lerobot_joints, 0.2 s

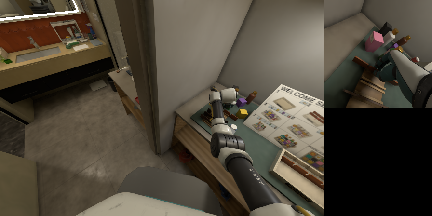R joints 48 2 44 -23 -63 44, 671 -313 52, 0 0 -100, 77 -63 0, 0, tips 15 39 124, 23 54 125, 6 54 125, -10 40 62, -21 40 56. Torso joints 380. Base. Camera 79 12 658, 63 13 -76, 20 -98 -1
{"j1.pos": 48.2, "j2.pos": 1.9, "j3.pos": 44.0, "j4.pos": -23.3, "j5.pos": -62.6, "j6.pos": 43.9, "grip.pos": 0, "thumb_x.pos": 14.7, "thumb_y.pos": 39.5, "thumb_z.pos": 123.9, "index_x.pos": 23.0, "index_y.pos": 53.7, "index_z.pos": 125.1, "middle_x.pos": 5.6, "middle_y.pos": 53.7, "middle_z.pos": 125.3, "ring_x.pos": -9.9, "ring_y.pos": 40.4, "ring_z.pos": 61.6, "little_x.pos": -20.8, "little_y.pos": 39.5, "little_z.pos": 55.6, "t1.pos": 380.1, "forward.pos": 0.0, "left.pos": 0.0, "turn_left.pos": 0.0}

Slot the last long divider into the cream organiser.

{"j1.pos": 48.2, "j2.pos": 1.9, "j3.pos": 44.0, "j4.pos": -23.3, "j5.pos": -62.6, "j6.pos": 43.9, "grip.pos": 0, "thumb_x.pos": 16.2, "thumb_y.pos": 53.4, "thumb_z.pos": 118.7, "index_x.pos": 21.7, "index_y.pos": 46.9, "index_z.pos": 122.6, "middle_x.pos": 5.2, "middle_y.pos": 45.9, "middle_z.pos": 121.6, "ring_x.pos": -9.9, "ring_y.pos": 40.4, "ring_z.pos": 58.6, "little_x.pos": -20.9, "little_y.pos": 39.5, "little_z.pos": 53.6, "t1.pos": 380.1, "forward.pos": 0.0, "left.pos": 0.0, "turn_left.pos": 0.0}
